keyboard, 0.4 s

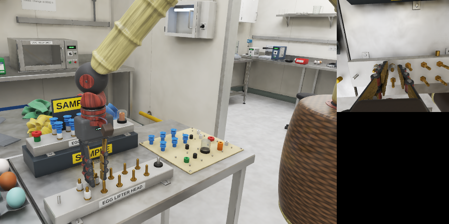R -184 407 647, 1 100 -1, 76 0 65, 27. Base. Camera 1319, 1 31 95, 100 -5 0

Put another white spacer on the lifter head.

> a1 r9
